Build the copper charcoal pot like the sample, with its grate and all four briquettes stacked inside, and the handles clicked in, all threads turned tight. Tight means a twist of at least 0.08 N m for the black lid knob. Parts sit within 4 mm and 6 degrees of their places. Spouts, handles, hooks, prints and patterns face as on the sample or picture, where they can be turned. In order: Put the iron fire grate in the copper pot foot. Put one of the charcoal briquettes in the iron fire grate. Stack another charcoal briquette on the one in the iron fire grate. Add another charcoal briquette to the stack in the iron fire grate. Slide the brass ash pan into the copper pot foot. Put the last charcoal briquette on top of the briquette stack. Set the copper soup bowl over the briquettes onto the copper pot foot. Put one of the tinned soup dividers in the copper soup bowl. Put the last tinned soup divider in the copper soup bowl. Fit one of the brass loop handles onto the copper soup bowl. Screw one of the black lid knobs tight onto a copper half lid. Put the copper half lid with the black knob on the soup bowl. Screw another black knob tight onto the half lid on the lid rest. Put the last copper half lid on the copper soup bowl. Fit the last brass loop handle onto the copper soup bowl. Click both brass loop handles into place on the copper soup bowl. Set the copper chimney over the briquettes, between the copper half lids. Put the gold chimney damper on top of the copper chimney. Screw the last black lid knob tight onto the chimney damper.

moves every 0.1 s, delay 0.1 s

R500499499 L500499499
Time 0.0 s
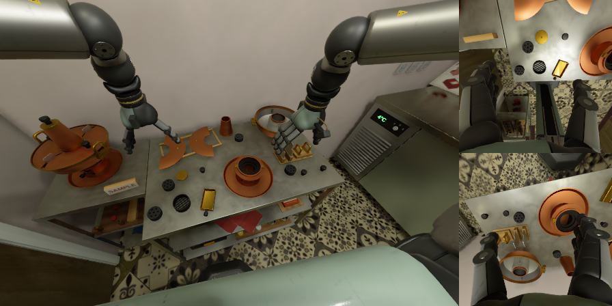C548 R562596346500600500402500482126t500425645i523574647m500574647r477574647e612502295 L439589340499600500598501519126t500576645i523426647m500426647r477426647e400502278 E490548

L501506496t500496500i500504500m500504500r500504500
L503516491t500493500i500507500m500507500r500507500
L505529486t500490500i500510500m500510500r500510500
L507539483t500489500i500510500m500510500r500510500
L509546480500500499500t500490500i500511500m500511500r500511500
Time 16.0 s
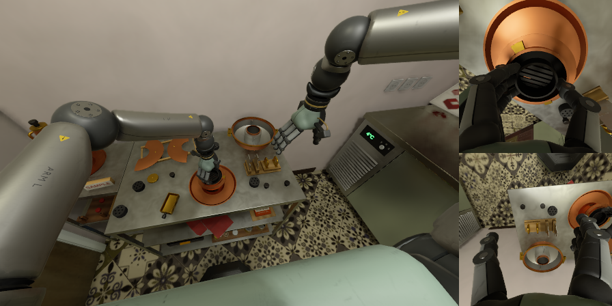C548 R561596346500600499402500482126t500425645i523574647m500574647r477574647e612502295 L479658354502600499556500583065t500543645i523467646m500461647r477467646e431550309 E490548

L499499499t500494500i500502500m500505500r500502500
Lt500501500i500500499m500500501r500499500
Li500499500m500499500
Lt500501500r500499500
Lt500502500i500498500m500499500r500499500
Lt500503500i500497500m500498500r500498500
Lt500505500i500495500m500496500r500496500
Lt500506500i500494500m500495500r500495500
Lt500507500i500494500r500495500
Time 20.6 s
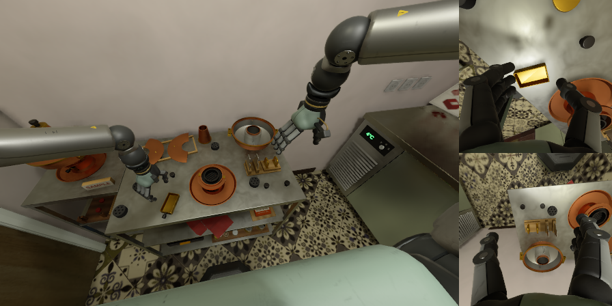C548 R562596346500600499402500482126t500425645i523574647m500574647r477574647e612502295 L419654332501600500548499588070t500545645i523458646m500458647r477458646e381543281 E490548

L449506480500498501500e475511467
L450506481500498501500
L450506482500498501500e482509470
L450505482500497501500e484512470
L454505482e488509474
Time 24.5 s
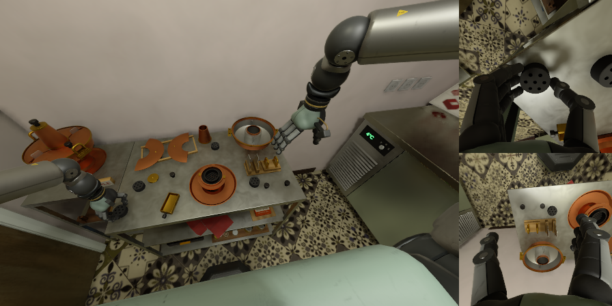C548 R562595346500600499402500482126t500425645i523574647m500574647r477574647e613502295 L376674316500600500542500591048t500533645i523472646m500467647r477472646e366557258 E490548

Lt500488497i500506499m500512498r500505499
Lt500488497m500514497r500505499
Lm500515498
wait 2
L503488500
L508478502
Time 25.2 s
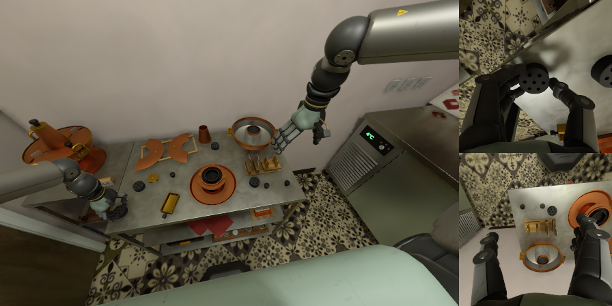C548 R562595346500600499402500482126t500425645i523574647m500574647r477574647e613502295 L376672316500600500543500590047t500531645i523476645m500466647r477474645e366556257 E490548

L523476508
L539481513
L549484517
L551485518e516494531
L550485517e517493531
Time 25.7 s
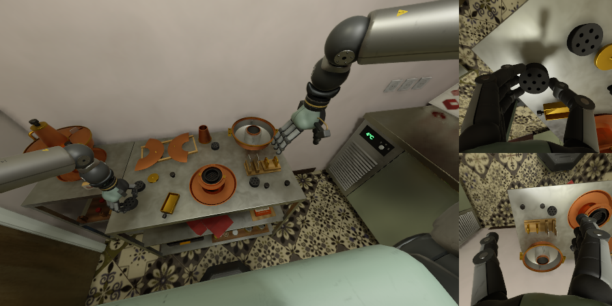C548 R562596346500600499402500482126t500425645i523574647m500574647r477574647e613502295 L396662324499600500543500591047t500531645i523476645m500466647r477474645e370552266 E490548

L550485516e520495531
L550486516500500499500e522495531
L551485517
L550485517
L549486516
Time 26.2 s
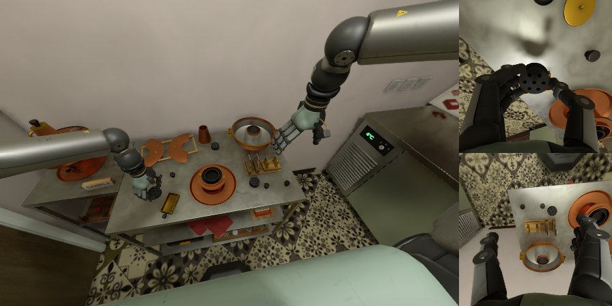C548 R562596346500600499402500482126t500425645i523574647m500574647r477574647e613502295 L422655334499600500543500590046t500531645i523476645m500466647r477474645e381550282 E490548

L549486516
L550485517
L550485517
L549486516
L550487517e544494525
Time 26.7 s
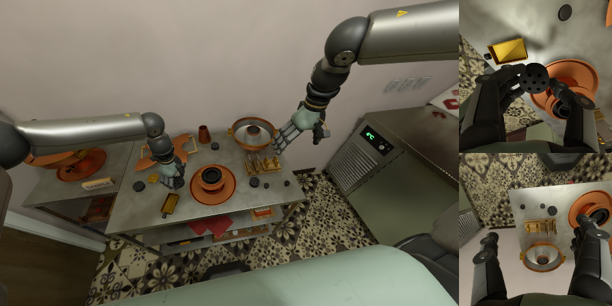C548 R562596346500600499402500482126t500425645i523574647m500574647r477574647e612502295 L449648343499600500542500591046t500531645i523476645m500466647r477474645e399548297 E490548

L550490517e547490523
L550493517e549489520
L546496515
L541496514
L534499511
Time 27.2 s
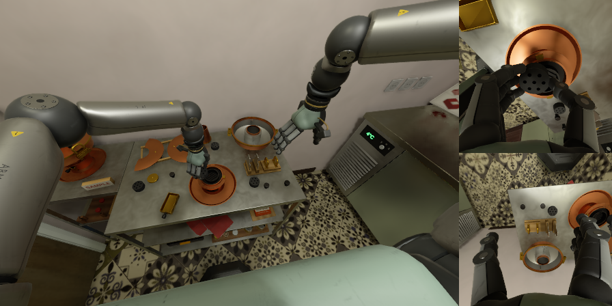C548 R562596346500600499402500482126t500425645i523574647m500574647r477574647e612502295 L474644353499600500542501591046t500531645i523476645m500466647r477474645e423545307 E490548

L520504507
L509508503
L502506500
L500502498
hold
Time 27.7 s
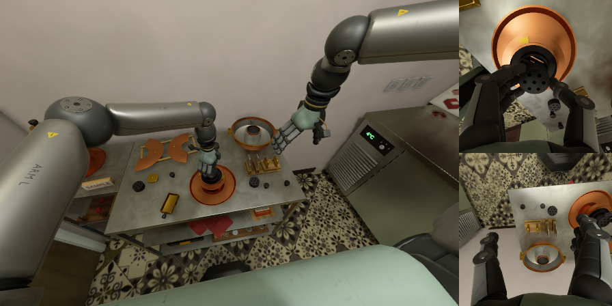C548 R561595346500600499402500482126t500425645i523574647m500574647r477574647e612502295 L480647355499600500542500591046t500531645i523476645m500466647r477474645e430547309 E490548

hold
hold
hold
Li500502500m500515497r500504500
L498499499
hold
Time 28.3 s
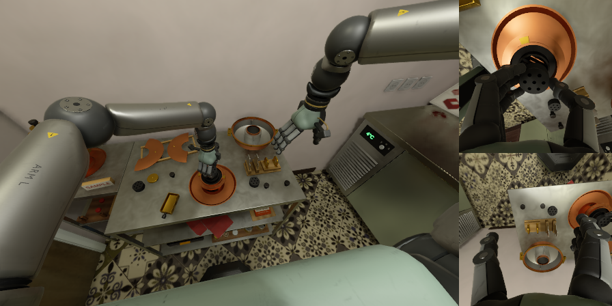C548 R562596346500600499402500482126t500425645i523574647m500574647r477574647e612502295 L480647355499600500542500591046t500531645i523476645m500466647r477474646e430547309 E490548

hold
L499499498
hold
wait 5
L498506498
L498513498500500501500
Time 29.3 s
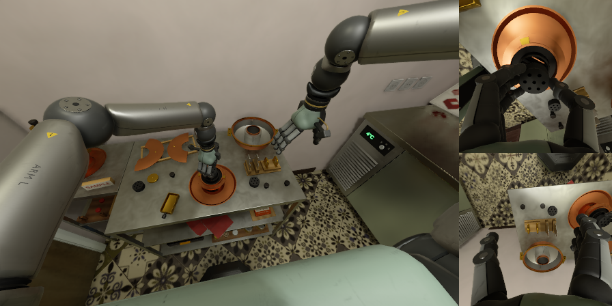C548 R562596346500600499402500482126t500425645i523574647m500574647r477574647e612502295 L480648355499600500542500591046t500531645i523476646m500466647r477475646e430548309 E490548

L498514498
L498510498
L498508498
L499506499
L500503499
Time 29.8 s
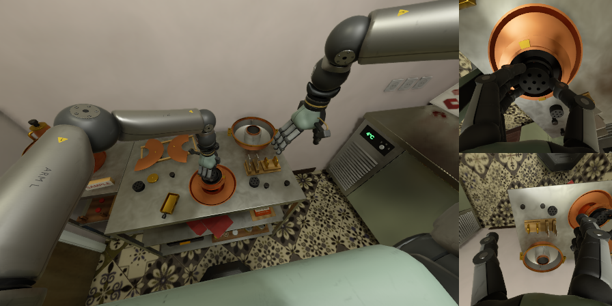C548 R562596346500600499402500482126t500425645i523574647m500574647r477574647e612502295 L480654355499600500542501591046t500531645i523476646m500466647r477475646e431552309 E490548

Lt500489498m500513498r500504499
Lm500514497
Lm500515497
Lt500491498m500512497r500503499
L499499499t500497500i500501500m500504500r500501500
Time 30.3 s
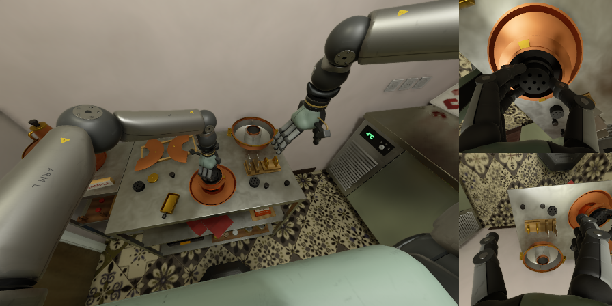C548 R562596346500600499402500482126t500425645i523574647m500574647r477574647e612502295 L480654355498600499542501591047t500531645i523476646m500467647r477475646e431552309 E490548

L499498499t500500499i500499500m500499500r500499500
L499497499t500501500
Li500498500m500499500r500499500
Lt500501500i500498500m500499500r500498500
Lt500503500i500496500m500497500r500496500
Lt500507500i500491500m500494500r500491500
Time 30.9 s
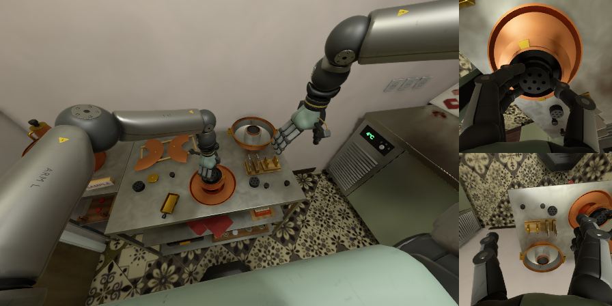C548 R562595346500600499402500482126t500425645i523574647m500574647r477574647e612502295 L480654355499600500542501591050t500533645i523474646m500465647r477473646e431551309 E490548

L499497498t500509500i500487501m500491500r500488501
L499488498t500510500i500486500m500491499r500487500
L496479498t500507500i500490500m500495499r500491500
L481482498500497500500
L463491496499494500500m500501500
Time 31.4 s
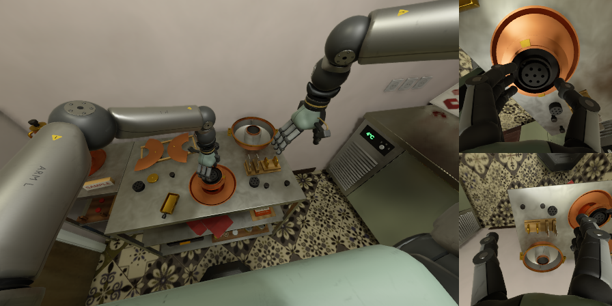C548 R561596346500600499402500482126t500425645i523574647m500574647r477574647e612502295 L479649355499600500542501591069t500543645i523460646m500455647r477459647e429548309 E490548

L451500496500493499500m500502500
L448506496500492499500
L446509495500492500500e467501488
L447508495500492500500e467501486
L448508496500492500500
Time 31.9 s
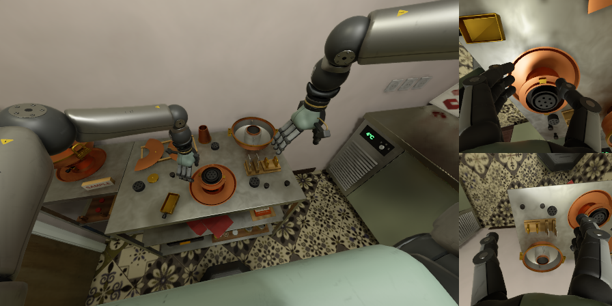C548 R562596346500600499402500482126t500425645i523574647m500574647r477574647e613503295 L452651353499600500529501596070t500544645i523458646m500457646r477457646e407548301 E490548

L447509495500492500500
L447507496501492500500
L447509495500492500500
L446508495500492500500
L447508495500492500500
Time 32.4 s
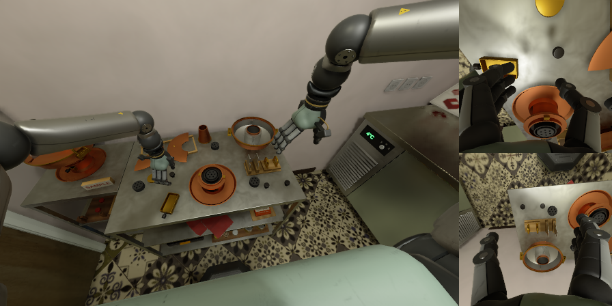C548 R562595346500600499402500482126t500425645i523574647m500574647r477574647e612502295 L427654351500600500515500599070t500544645i523458646m500457646r477457646e394549293 E490548

L448508496500492501500
L448508496501492501500e485503488
L449507496501492500500e487502489
L450507495500492500500
L457507495500493500500
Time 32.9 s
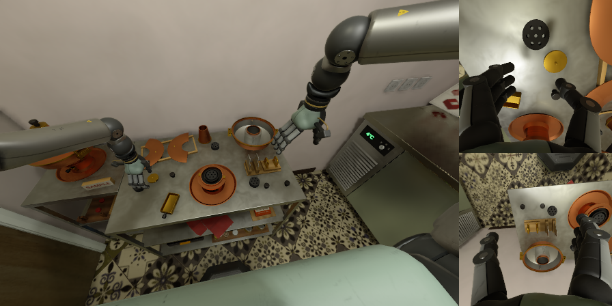C548 R562596346500600499402500482126t500425645i523574647m500574647r477574647e613502295 L396660349500600500498500600070t500544645i523458646m500457646r477457646e383553284 E490548

L466507497500495500500
L479510498501497501500
L492512498
L499508499
L500502500500500500500
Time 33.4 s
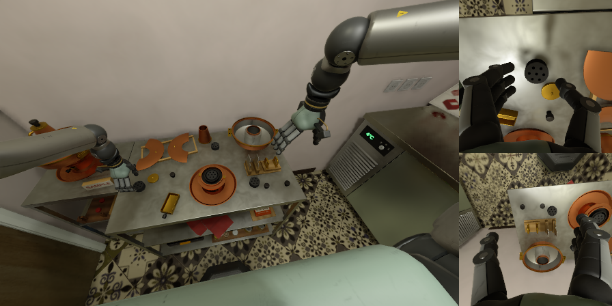C548 R562596346500600499402500482126t500425645i523574647m500574647r477574647e613502295 L383665347500600500492500600070t500544645i523458646m500457646r477457646e381556282 E490548

hold
L501499498
L501500498
L502505501
L503511503
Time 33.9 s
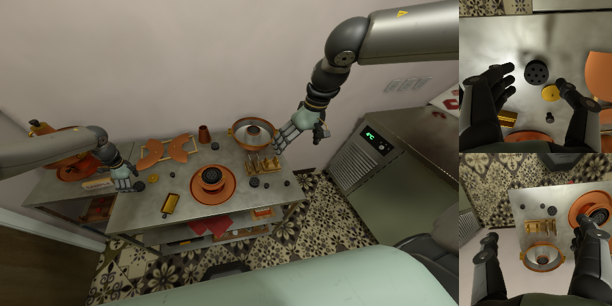C548 R562596346500600499402500482126t500425645i523574647m500574647r477574647e613502295 L383666348500600500492500600070t500544645i523458646m500457646r477457646e382557283 E490548

L503516502
L502517501
L501515499
L500511499
L500506498
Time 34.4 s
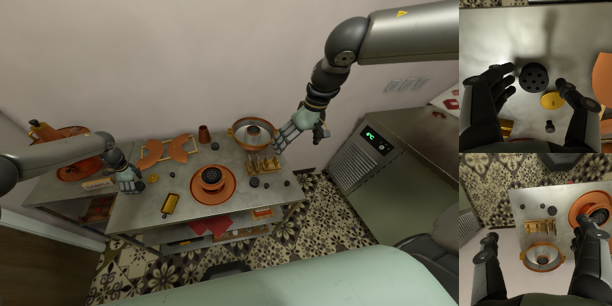C548 R562596346500600499402500482126t500425645i523574647m500574647r477574647e613502295 L384674349500600500492500600070t500544645i523458646m500457646r477457646e385562285 E490548

hold
hold
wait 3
L501499500
hold
L501499499
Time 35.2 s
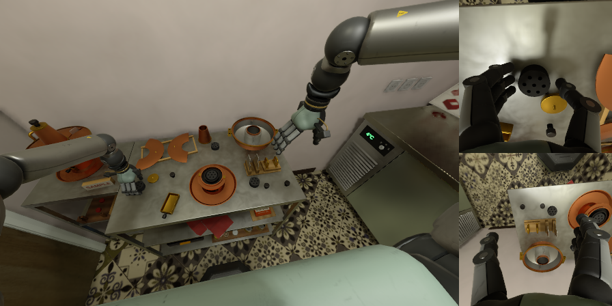C548 R562596346500600499402500482126t500425645i523574647m500574647r477574647e613502295 L384676349500600500492500600070t500544645i523458646m500457646r477457646e386563286 E490548

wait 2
Lt500498500i500502500m500502500r500502500
Lt500495500i500506500m500505500r500505500
Lt500491500i500509500m500509500r500509500
Lt500489500i500511500m500511500r500511500
Lt500488500i500512500m500512500r500512500
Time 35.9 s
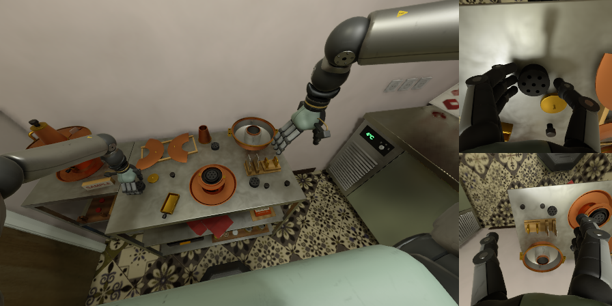C548 R562596346500600499402500482126t500425645i523574647m500574647r477574647e613502295 L384676349500600500492500600056t500538645i523465646m500464646r477465646e385563286 E490548

Lt500488500i500512500m500512500r500512500
Lt500498499i500499500m500501500r500499500
Lt500495498i500498500m500503499r500499499
Lt500490497i500499499m500506498r500500499
Lt500488497i500503499m500508498r500503499
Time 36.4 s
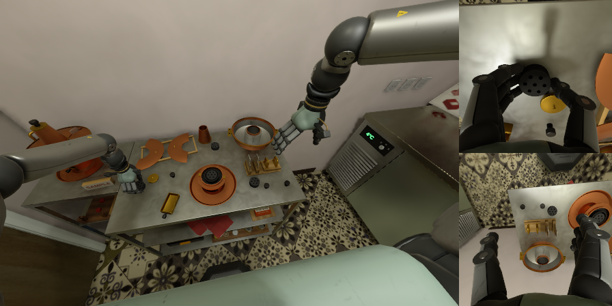C548 R562596346500600499402500482126t500425645i523574647m500574647r477574647e613502295 L384676349500600500492500600048t500532644i523471646m500466647r477471646e385563286 E490548

Lt500488497i500506499m500511498r500505499
Lt500489498m500513498r500505500
Lt500489498m500514498
Lr500505500
Lr500505499
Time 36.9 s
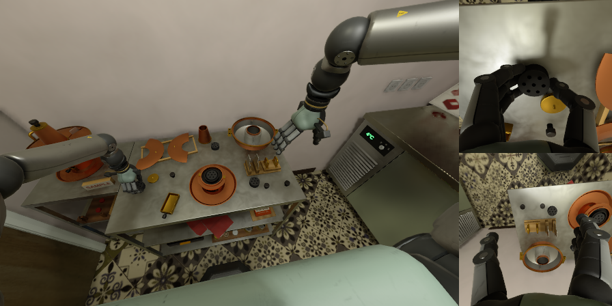C548 R562596346500600499402500482126t500425645i523574647m500574647r477574647e613502295 L384676349500600500492500600047t500531644i523475645m500466647r477473646e385563286 E490548

L500497499
L501487499
L504477499
L517471500
L532471500
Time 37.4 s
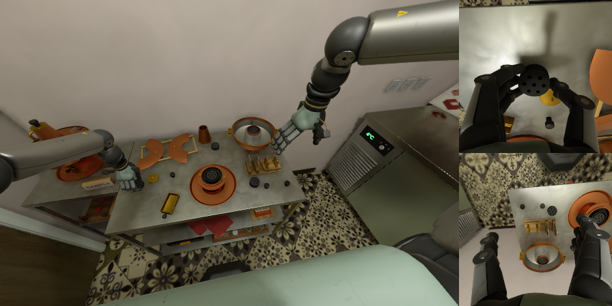C548 R562596346500600499402500482126t500425645i523574647m500574647r477574647e613502295 L387668349500600500492500600047t500531645i523475645m500466647r477474646e384558284 E490548

L544476502
L551482502
L553486502e516493515
L554485502e518492517
L553485501e520494517
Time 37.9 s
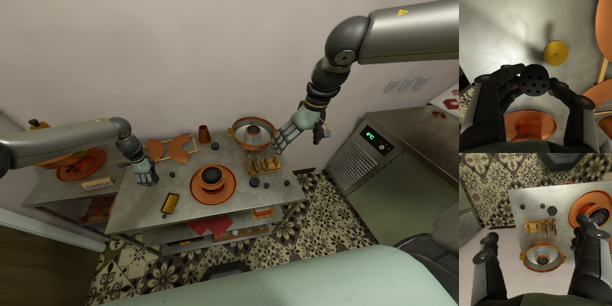C548 R562595346500600499402500482126t500425645i523574647m500574647r477574647e613502295 L413657351499600500492500600047t500531645i523475645m500466647r477474646e388552289 E490548

L552485502
L552486501
L553486502500500499500
L553486502
L553486502
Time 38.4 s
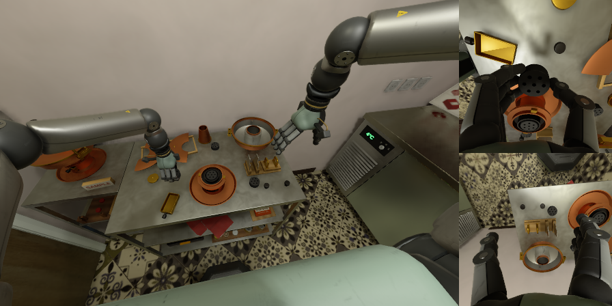C548 R562596346500600499402500482126t500425645i523574647m500574647r477574647e612502295 L438651353500600500492499600047t500531645i523475645m500466647r477474646e398551296 E490548

L553486501
L552488501e538490516
Re498501502 L552490502e543487516
L550491502e541491513
L544492501500500499500
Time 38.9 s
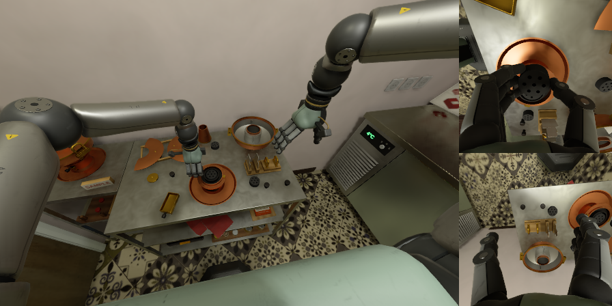C548 R562595346500600499402500482126t500425645i523574647m500574647r477574647e612503295 L467645354499600500492500600047t500531645i523475645m500466647r477474646e416546305 E490548

L535497500
L522502500
L510508499
L503506499
hold
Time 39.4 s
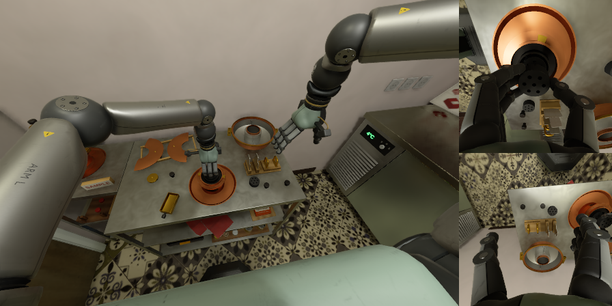C548 R561595346500600499402500482126t500425645i523574647m500574647r477574647e612502295 L481645355500600500492500600047t500531645i523475645m500466647r477474646e429547309 E490548

hold
hold
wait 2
L498499499
hold
L498499498
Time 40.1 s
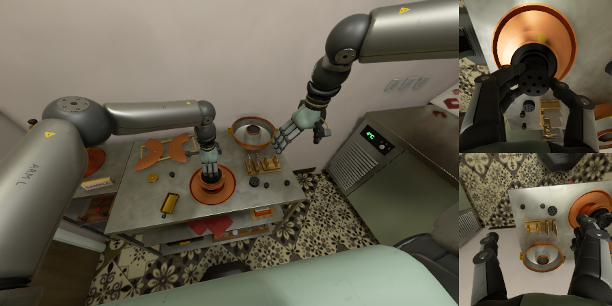C548 R562595346500600499402500482126t500425645i523574647m500574647r477574647e612502295 L481646355500600500492500600047t500531645i523475645m500466647r477474646e429547309 E490548

hold
hold
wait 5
L498504498499500501500
L496509498498500501500
L496509498
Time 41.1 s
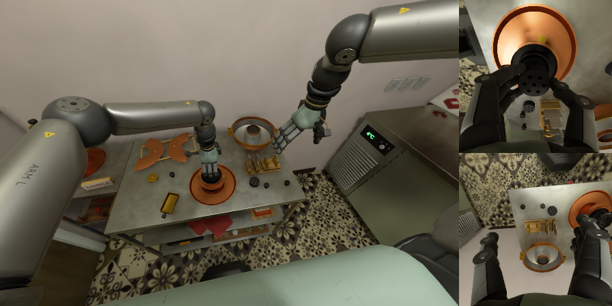C548 R562595346500600499402500482126t500425645i523574647m500574647r477574647e612502295 L480647355499600499492501600047t500531645i523475645m500466647r477474646e430548309 E490548

L498507498499500500500
L499506498
L499506498
hold
L499500499
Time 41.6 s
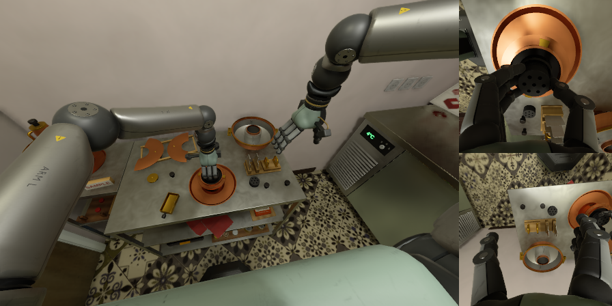C548 R562595346500600499402500482126t500425645i523574647m500574647r477574647e612502295 L479651355499600497492503600047t500531645i523475645m500466647r477474646e431551309 E490548

hold
hold
hold
R500499499
R502498499
R505497499501501500500
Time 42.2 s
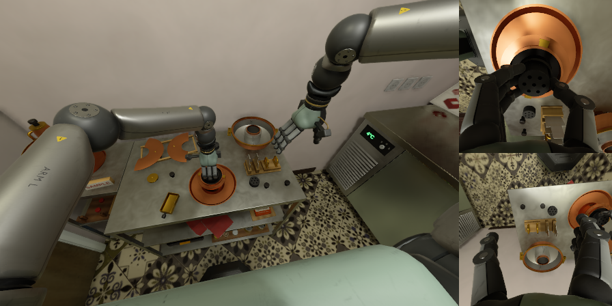C548 R562595346500600499402500482126t500425645i523574647m500574647r477574647e612502295 L479651355499600497492502600047t500531645i523475645m500466647r477474646e431550309 E490548

R507496500e503497497
R510496500501501500500e503496496
R513495500502501500500e505498493
R516495500502502500500e507500491
R519493500502502500500e508499489
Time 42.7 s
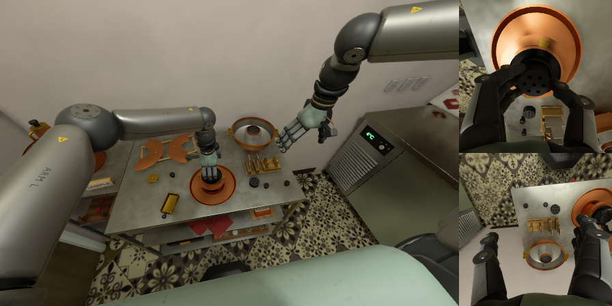C548 R567594347500600501401500483126t500425645i523574647m500574647r477574647e615502292 L479652355499600497492502600047t500531645i523475645m500466647r477474646e431551309 E490548

R521493500502502500500e509500488
R522494499502502501500e510501487
R524494499502502501500e511502485
R526494498503502501500e512502484
R527495496503502502500e513504482
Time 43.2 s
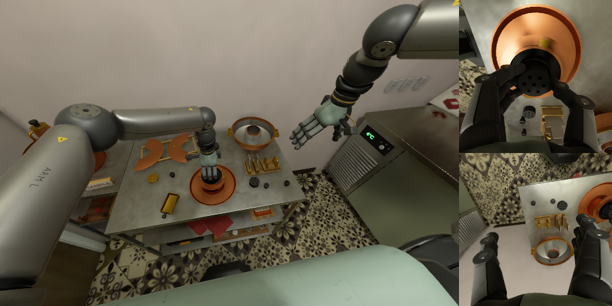C548 R580591348498600505401498487126t500425645i523574647m500574647r477574647e623503281 L479652355499600497492502600047t500531645i523475645m500466647r477474646e431551309 E490548

R527497494502502502500e514506482
R526499493502502502500e514509483
R525500493502501503500e514510482
R524502492502501504500e514512482
R523504491502500504500e514514482
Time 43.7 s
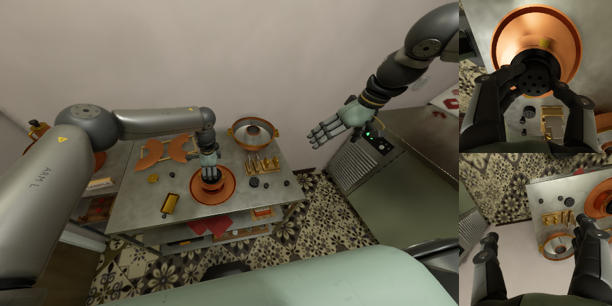C548 R593591346493599509401494490126t500425645i523574647m500574647r477574647e630507272 L479652355499600497492502600047t500531645i523475645m500466647r477474646e431551309 E490548

R520507491502499504500e514516484
R517510490502499505500e514519485
R513512491502498506500
R509514491501496506500
R505516492501495506500e511525492
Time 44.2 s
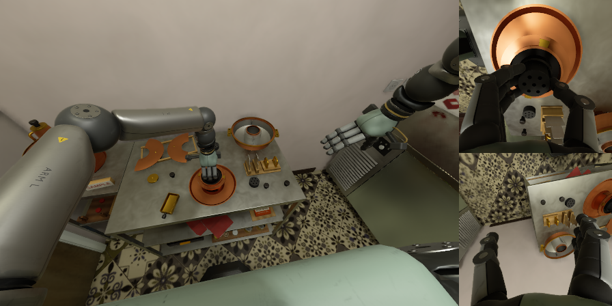C548 R603597342481597512402483487126t500425645i523574647m500574647r477574647e640520261 L479652355499600497492502600047t500531645i523475645m500466647r477474646e431551309 E490548

R501518493502495507500e511530494
R497519494502494507500e510530496
R492519495502492507500e508529500
R488520497501492506500e506529506
R485520499501492506500e505531509
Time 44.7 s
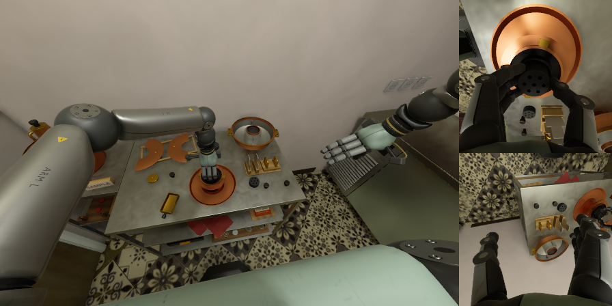C548 R601607339466593512408470474126t500425645i523574647m500574647r477574647e645535259 L479652355499600498492502600047t500531645i523475645m500466647r477474646e431551310 E490548

R482519500501492506500e503530511
R480518502501491505500e502528514
R478517502501491504500e500528518
R476516503501491504500e498525519
R475514505501491503500
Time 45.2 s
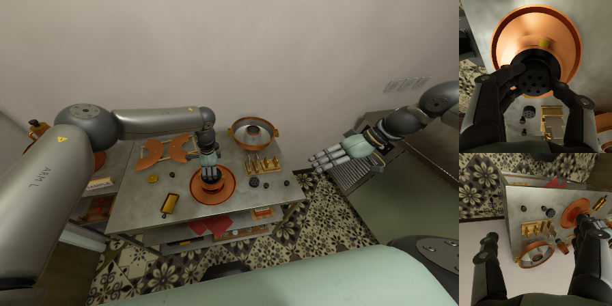C548 R592617340457590507416462461126t500425645i523574647m500574647r477574647e646547264 L479652355499600498492502600047t500531645i523475645m500466647r477474646e431551309 E490548

R476513505500491502500
R476510506500490501500e493515525 Lt500489498m500514497r500505498
R476508506501489500500e492508526 Le502500501
R477505507502489499500e491504526
R479504506502490497500e490503525
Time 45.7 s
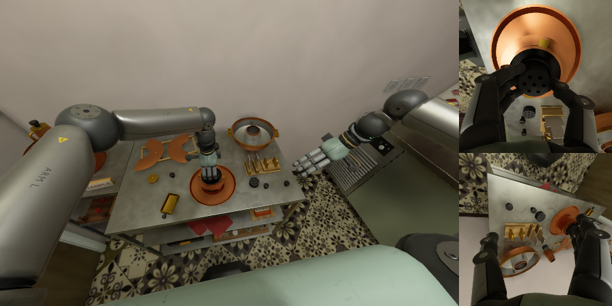C548 R579624343453588499426460446126t500425645i523574647m500574647r477574647e642555276 L479653355499600498492502600047t500531645i523475645m500467647r477474646e431551309 E490548

R482503505501490496500e489500525
R485501506502490496500e489495524
R487499507502490495500e488491523
R490499506502490494500e488489523
R493497507503491494500e489489520
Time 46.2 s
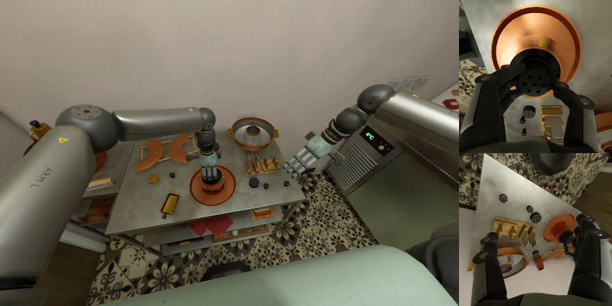C548 R571626347460591494436467431126t500425645i523574647m500574647r477574647e637554288 L479653355499600498492502600047t500532645i523475645m500467647r477474645e431552309 E490548

R496495507503491493500e489486518
R499495507502492492500e487485519
R502493507502493492500e488485516
R503492507503494493500e488481513
R505492507503494492500e490482511
